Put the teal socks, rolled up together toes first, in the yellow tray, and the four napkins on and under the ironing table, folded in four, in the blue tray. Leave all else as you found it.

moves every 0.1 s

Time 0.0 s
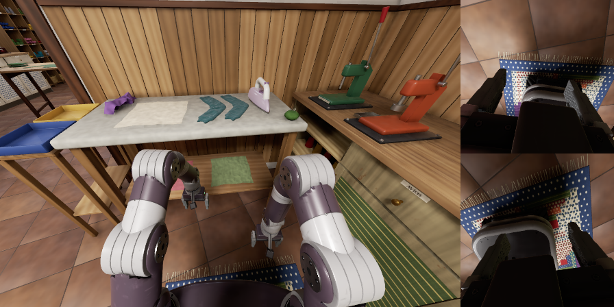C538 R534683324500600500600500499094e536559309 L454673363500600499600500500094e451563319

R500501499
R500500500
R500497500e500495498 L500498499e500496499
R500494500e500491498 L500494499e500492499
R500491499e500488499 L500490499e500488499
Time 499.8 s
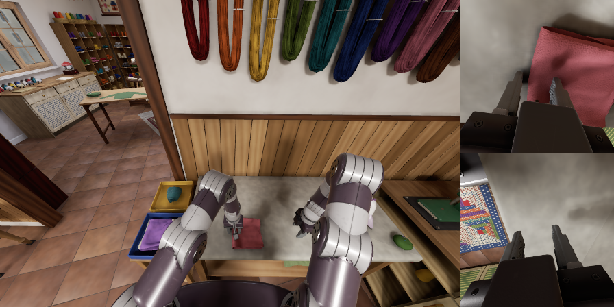C538 R580688340495600505500495600046e574565315 L503712348506600499600494495045e489590324

L507502499
L507501499499500498495
L506501499
L505501499500500497495
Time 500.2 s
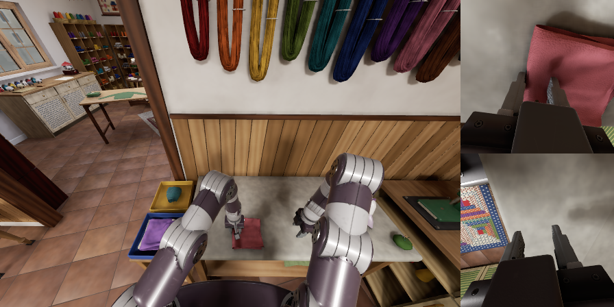C538 R580688340495600505501495600046e574565315 L504712348507600498600493495037e489590324

L505501499500500497500
L505501499500500497495
L506501499499500497500
L506501499499500497495
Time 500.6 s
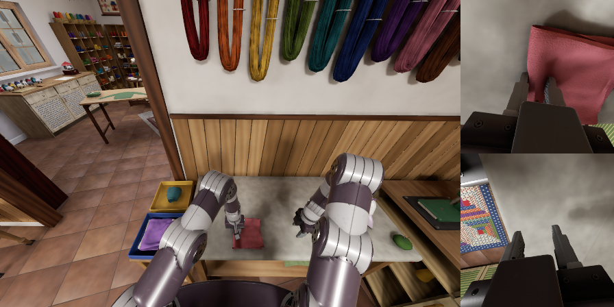C538 R580688340495600505501495600046e574565315 L506712348511599498599489495028e488590325

L505502499500501496500
L504501499500501495495
L505501499500500495500
L505501499499500495495
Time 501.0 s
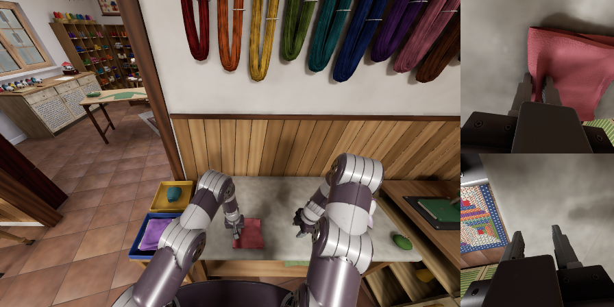C538 R580688340495600505501495600046e574565315 L507712348517598498598483494020e487590325

L504502499499500496500
L502502499500500498495
L502502499
L501501499500500500497
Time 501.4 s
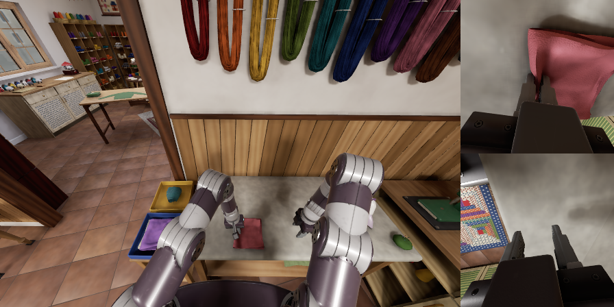C538 R580688340495600505501495600046e574565315 L508712348520598498598479495011e486590326

hold
L501501498500500500497
hold
L501503497
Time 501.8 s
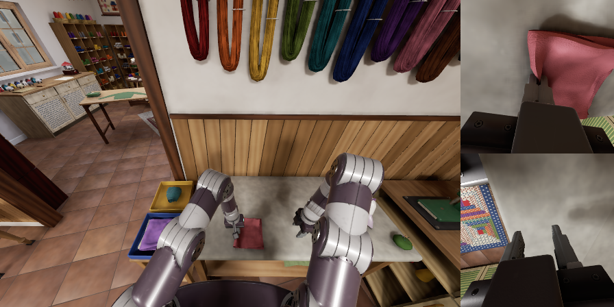C538 R580688340495600505501495600046e574565315 L508712349521598498598479495004e486590326

hold
hold
L499492498500500500505
L497483497
L496478498499501500505
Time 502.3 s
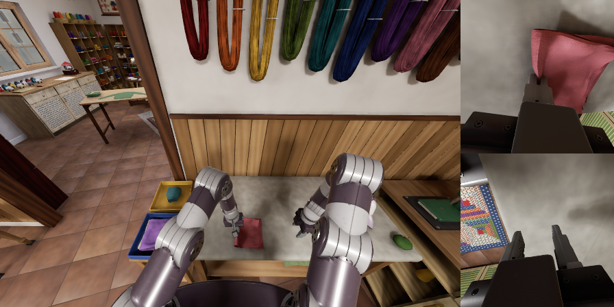C538 R580688340495600505501495600046e574565314 L507708348521598498598479495003e485586325

L496477498
L494476498500500501500
L492474498501499502500
L492474499501499503500
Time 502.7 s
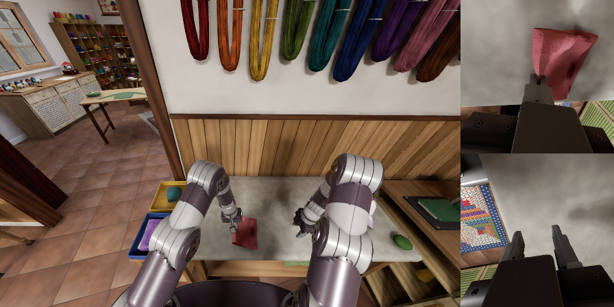C538 R580688340495600505501495600046e574565314 L503696348519598498598480495003e482577322

L492474499500499503500
L492474499500499503500
L490474499501499503500
L483477499501499503500
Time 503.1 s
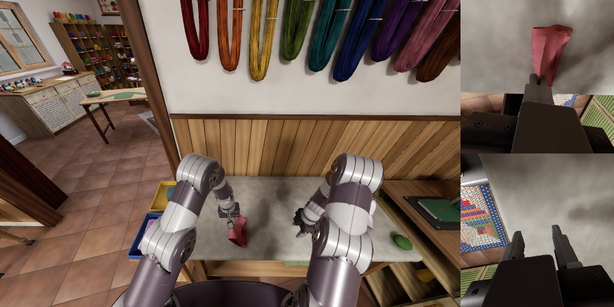C538 R580688340495600505501495600046e574565315 L499685348516599500599484496003e478567317

L475479499501498503500
L471481499501498504500
L470482499502498505500
L470482499502498505500
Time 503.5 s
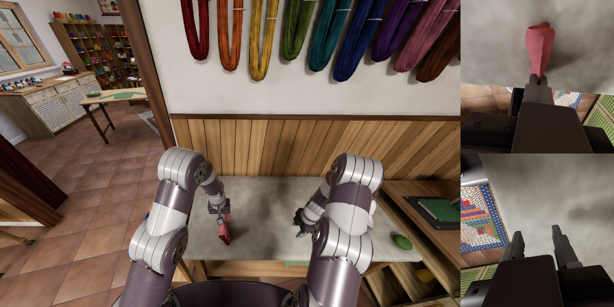C538 R580688340495600505500495600046e574565315 L486676349511599502599489499003e471559313

L469482499501498505500
L464489500501499504500
L458496500501500504500
L455500499501500504500
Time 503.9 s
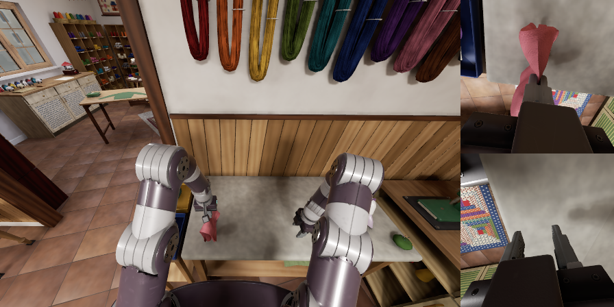C538 R580688340495600505501495600046e574565315 L469672349506600504600494499003e462554310

L454500499501500503500
L455500499501500503500
L455500499501500504500
L454500499502500504500
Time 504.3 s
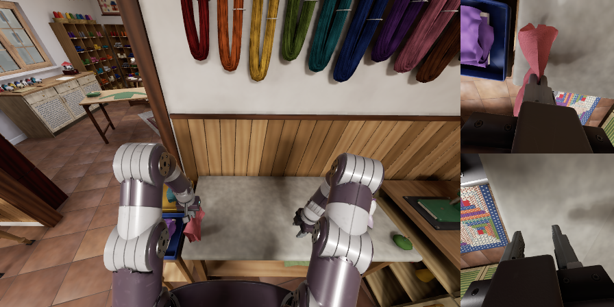C538 R580688340495600505500495600046e574565315 L450672349502600505600498499003e452553310

L454499499502500504500
L454499499501500504500
L454500499501500504500
L454500499501500504500
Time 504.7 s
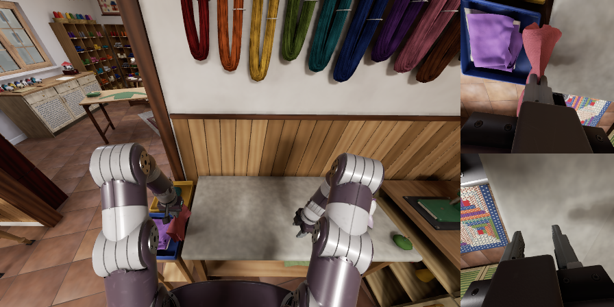C538 R580688340495600505501495600046e574565315 L430672349498600507600502499003e441553309

L454499499501500504500
L454499499501500504500
L454500499501500504500
L454501499501500504500
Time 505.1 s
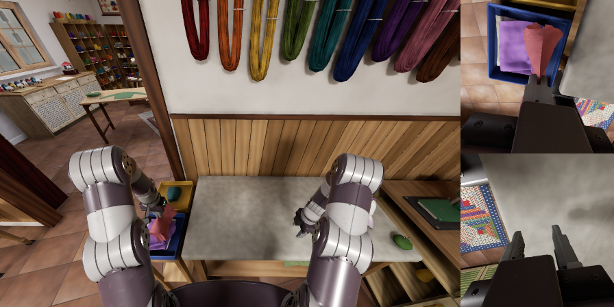C538 R580688340495600505501495600046e574565315 L410671349494599508600506499003e431554308

L454502500501500504500
L454503499501500504500
L454502499501500504500
L454502499501500504500
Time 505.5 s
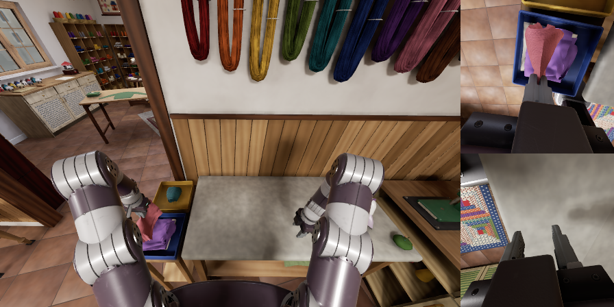C538 R580688340495600505500495600046e575565315 L390672350489599509599511499003e421558307

L454502499501500504500
L454503499500500505500
L454503499500500505500
L454502499501500504500
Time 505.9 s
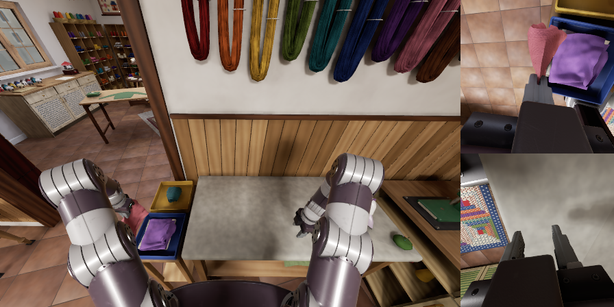C538 R580688340495600505501495600046e575565315 L370673350484598509599516499003e412563306

L456503499501500504500
L464507498
L472512498501500503500
L477514499
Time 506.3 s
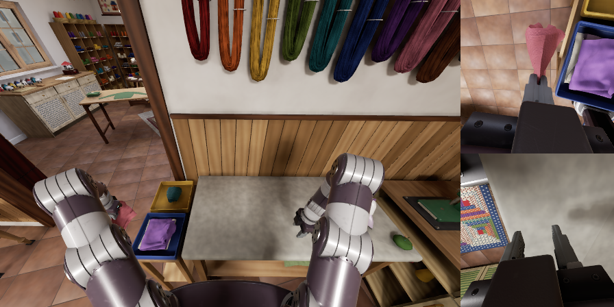C538 R580688340495600505501495600046e575565315 L355677350481598510598519499003e404570306

L479513499
L487509498500500501500
hold
hold
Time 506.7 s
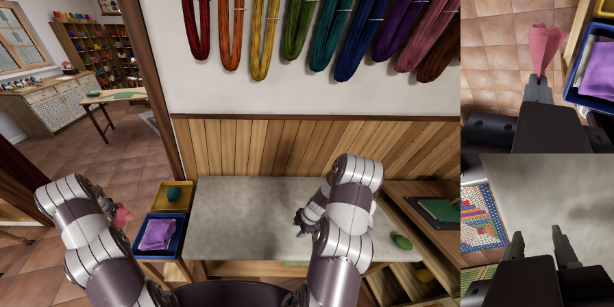C538 R581688340495600505501495600046e575565315 L350680349480597510598520499003e400576306

hold
hold
hold
hold
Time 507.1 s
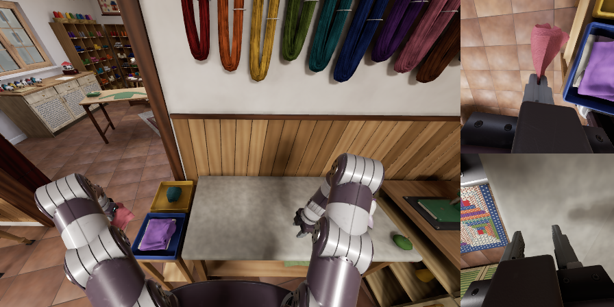C538 R580688340495600505501495600046e575565315 L350680350480597510598520499003e400576306

hold
hold
hold
hold
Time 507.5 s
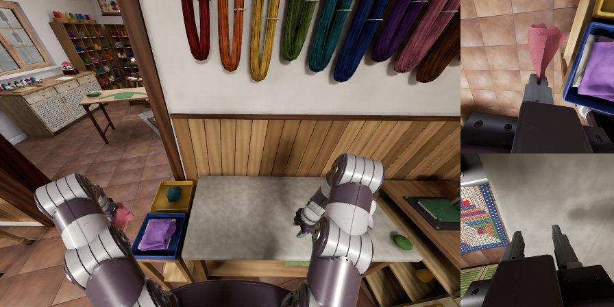C538 R580688340495600505501495600046e575565315 L350680350480597510598520499003e400575306

hold
hold
hold
hold
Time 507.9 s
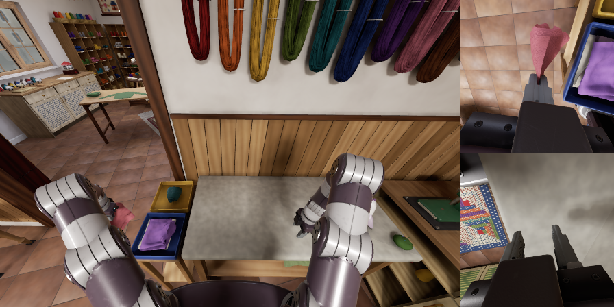C538 R580688340495600505501495600046e575565315 L350680350480597510598520499003e400576306

L503507499501500501500
L503515499
L504519498500500502500
L504518498
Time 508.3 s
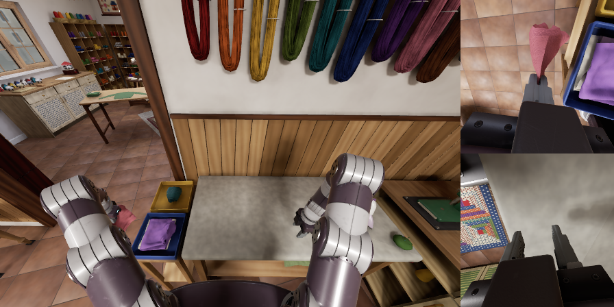C538 R580688340495600505501495600046e575565315 L350686350479597510598521499003e400579307

L504518498
L505517499501500502500
L511512499
L518507499
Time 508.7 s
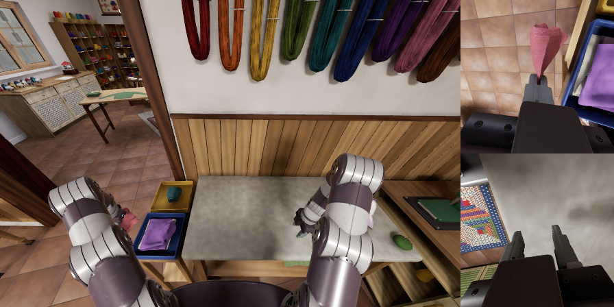C538 R580688340495600505501495600046e575565315 L354693350477597511597523499003e400582310

L521504499
L522505498
L522505498
L522505498
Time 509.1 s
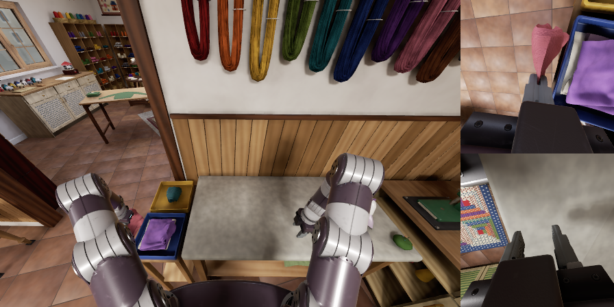C538 R580688340495600505501495600046e575565315 L362695350477597511597524500003e403581312

L522505498
L523506497500500501500
L523506496
L523506497499499501500
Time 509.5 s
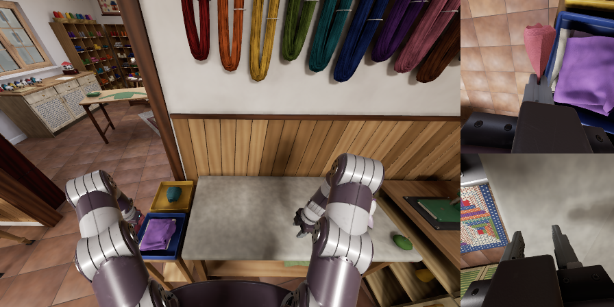C538 R580688340495600505501495600046e575565315 L371698350476596511597524500003e407580314

L524506497
L524506496
Re494503505 L524506496e507507512
L523506495499500501500
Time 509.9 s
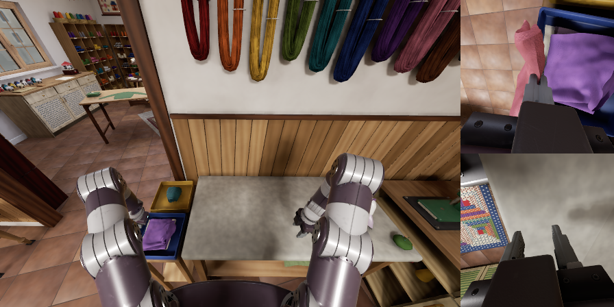C538 R580688340495600505501495600046e575565315 L379700350475596509597525500003e411580317

L524507495
L524507496
L525509495500499501500
L526510495
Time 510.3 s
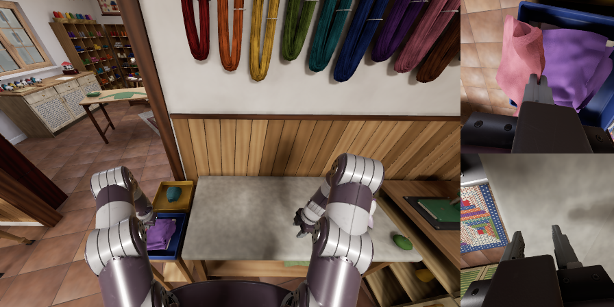C538 R580688340495600505501495600046e575565315 L388703350474596508596527500003e417581320

L525510496500500502500
L525510496
L525510496500500502500
L524510496
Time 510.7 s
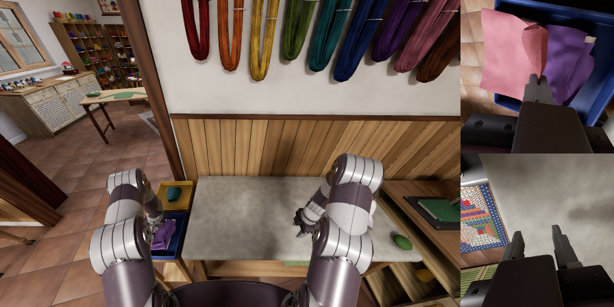C538 R580688340495600505501495600046e575565315 L398707350471595508596529500003e424585322

L521509497
L517508497
L515509496
L514509497
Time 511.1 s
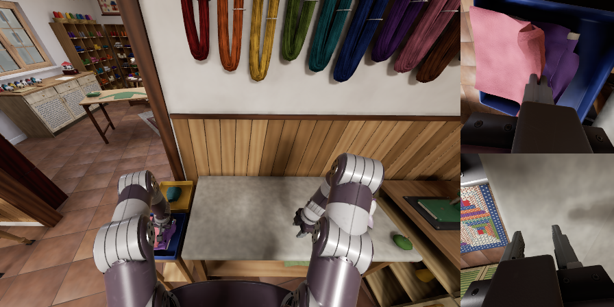C538 R580688340495600505501495600046e574565315 L405711350471595508596529500003e430588323

L514509497
L514508497
L513509497
L510509497
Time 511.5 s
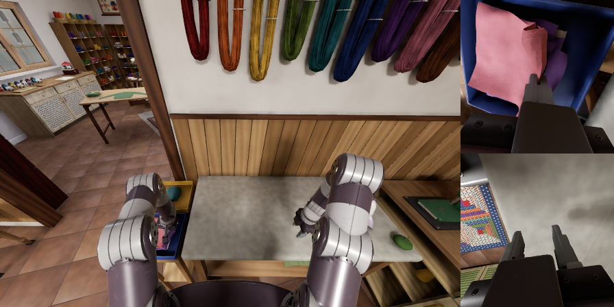C538 R580688340495600505501495600046e574565315 L410715350471595508596529500003e433592324

L506506497501500500500
hold
hold
L501500496
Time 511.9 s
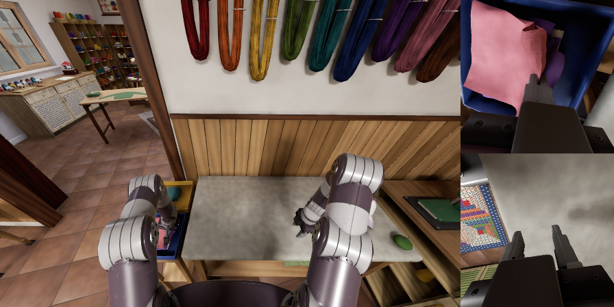C538 R580688340495600505501495600046e574565315 L411716350471595509596529500003e434593324

hold
hold
L507502497499500499490
L513504496498500496517
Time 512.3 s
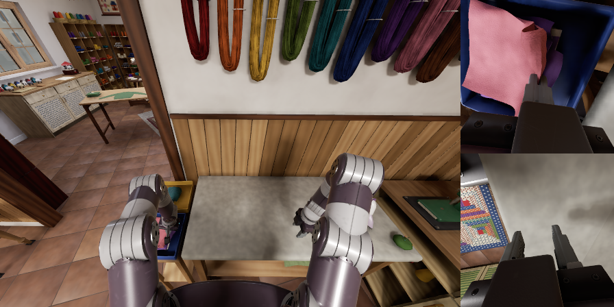C538 R580688340495600505501495600046e574565315 L412716350472596507596528500003e435593325

L514504495499500492500
L512501495500500488533
L510500494500500488500
L511500494500500489500
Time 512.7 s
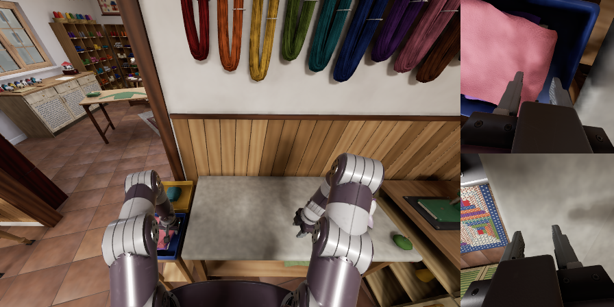C538 R580688340495600505500495600046e574565315 L416717350486599506599514500044e431591327

L511501492500500490500
L509501491500500493500
L506501492501500497500
L504501494
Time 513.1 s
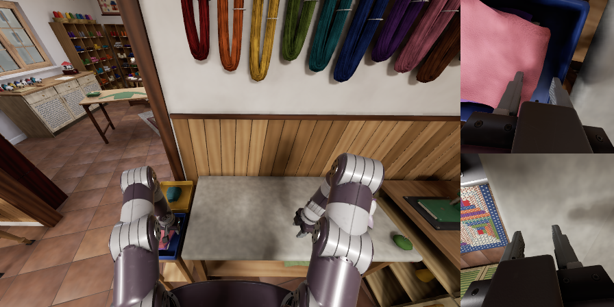C538 R580688340495600505500495600046e575565314 L419716350497600506600503500044e427590329

hold
hold
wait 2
L502497492
L502492492499500501500
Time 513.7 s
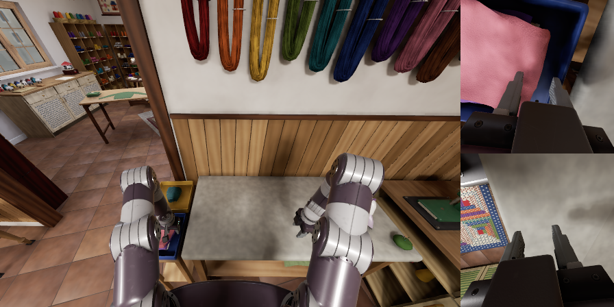C538 R580688340495600505501495600046e574565314 L418716350496600507600504500044e427589329

Re494503504 L502489494498500501497
L501487495498500500500
L501485493497500499500
L501482494497500499500
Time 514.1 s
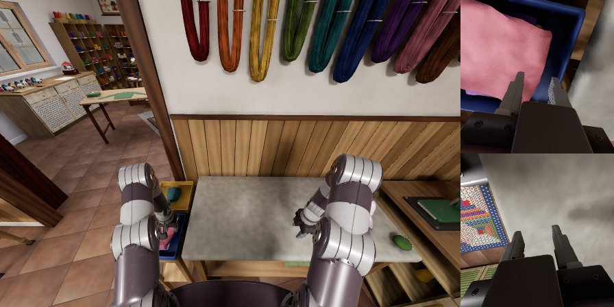C538 R580689340495600505500495600046e575566315 L417710350496600504600504500041e427584328

L500485494497500500489
L490488493496500502500
L481492488494500502490
L477494486493499502500
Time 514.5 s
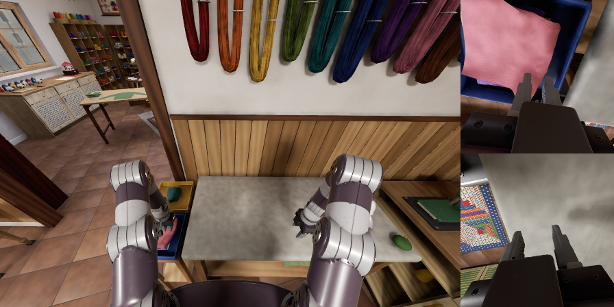C538 R580689340495600505500495600046e574566315 L415705348495600499600505499020e425580326

L477495485493499502490
L478494486494500503500
L479496486494500503500
L483503485495499503500
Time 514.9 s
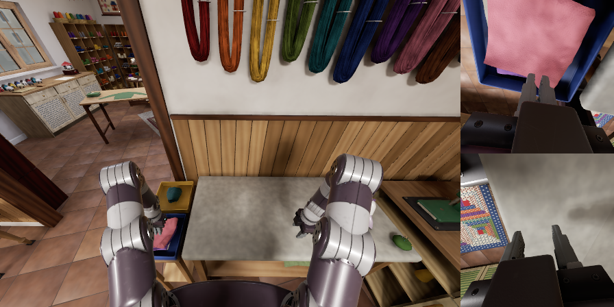C538 R580689340495600505501495600046e575566315 L404703342492599488600507499009e420580323

L486511484495499503491
L488515484495500503500
L489515486496500503500
L495515491498500503500
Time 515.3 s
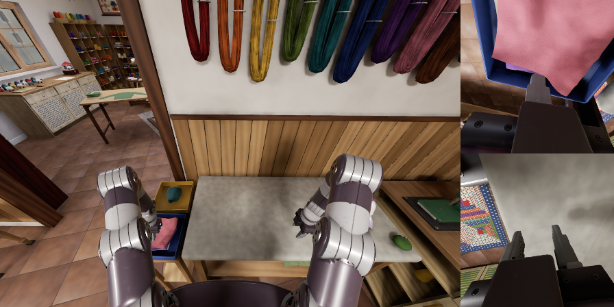C538 R580689340495600505501495600046e575566315 L397708336489598481599511499000e416585324

L501517495499499503500
L503517497500500503500
L505516497500500503500
L509510497
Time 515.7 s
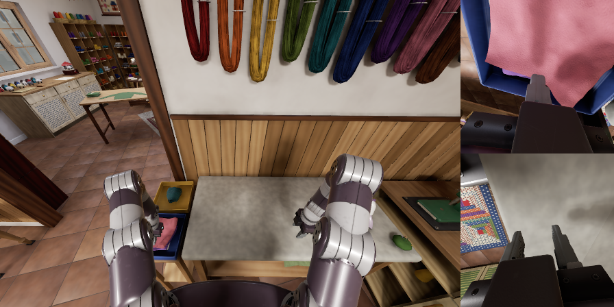C538 R580689340495600505501495600046e575566315 L398716335486597480599515500000e417592326

L512504497
L514502497500500501500
L515502497500500502500
L515502497
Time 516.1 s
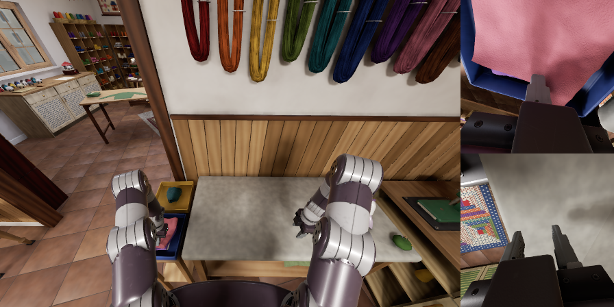C538 R580689340495600505501495600046e575566315 L403717335484597480599516500000e421593329

L514502498501500501500
L514502497501500501500
L514502496500500501500
L512502496
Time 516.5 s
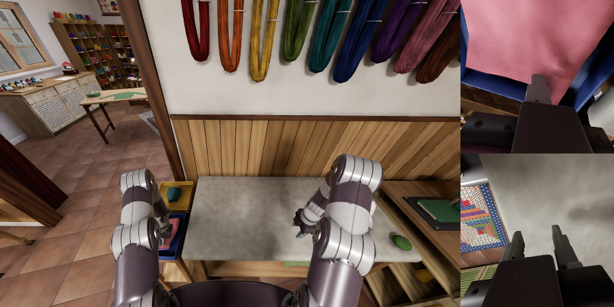C538 R580689340495600505500495600046e575566315 L408718335483596480598518500000e425593330

L511503497
L510503497
L509503497
L509503497
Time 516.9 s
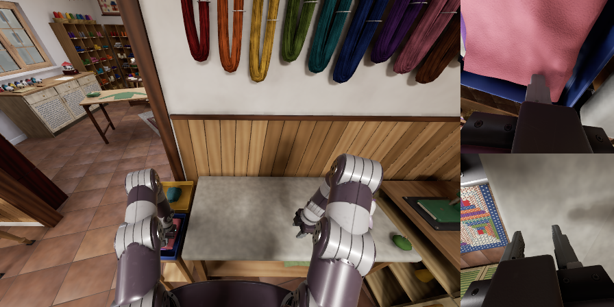C538 R580689340495600505501495600046e575566315 L412719335483596480598518500000e428594332

L509501497
L507493498501500499500
L505485499501500498500
L503482499501500497500
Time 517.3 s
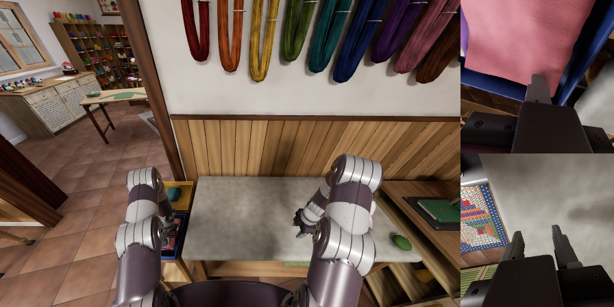C538 R580689340495600505501495600046e575566315 L415716335484597481599516500000e429591331

L503481499501501497500
L503481499501501497500
L503484499
L502491498500500499500
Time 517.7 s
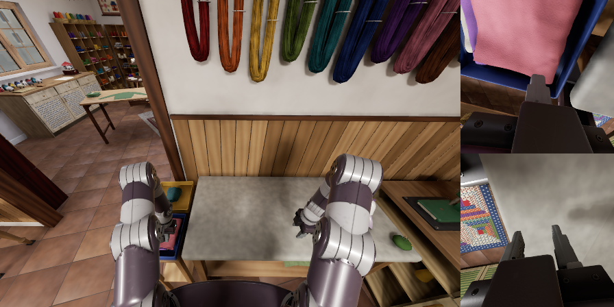C538 R580689340495600505500495600046e575566315 L415709336488598482599512499000e429584328

L501497498
hold
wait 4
L501500497
hold
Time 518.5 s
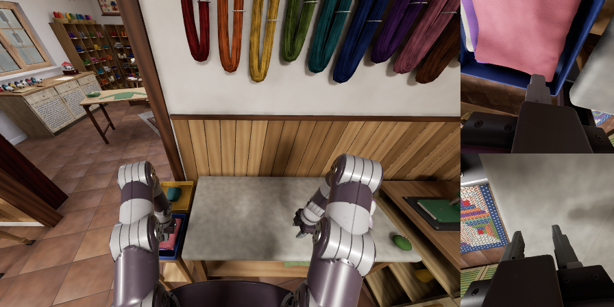C538 R580689340495600505501495600046e575566315 L415708336489598482599511499000e429583328

hold
L502499497500501500510
L508491498502507498500
L515482499504514497518
L518477499505517496500
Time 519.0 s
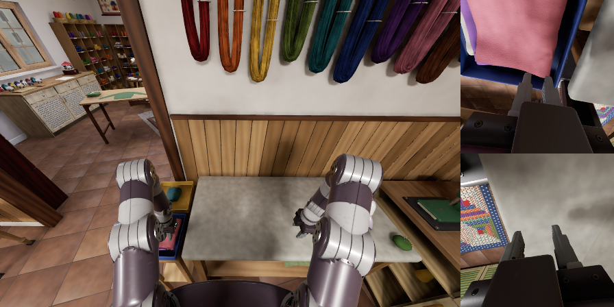C538 R580689340495600505500495600046e575566315 L418704336490599486599509489020e431578326

L519478498504517496503
L520486498502518496500
L521495498501519497500
L523498498501519497500
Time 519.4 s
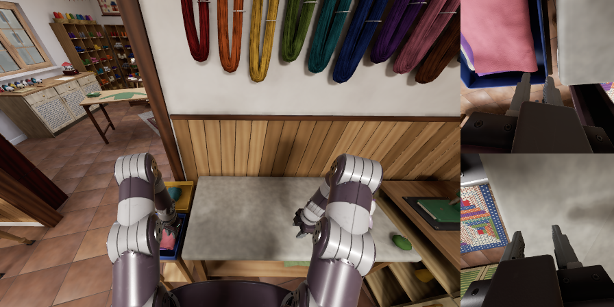C538 R580689340495600505500495600046e575566315 L426697337493599492593504463023e436571324

L523498499501519497505
L522498498501519498500
L522498497501519498503
L523498498501519498500
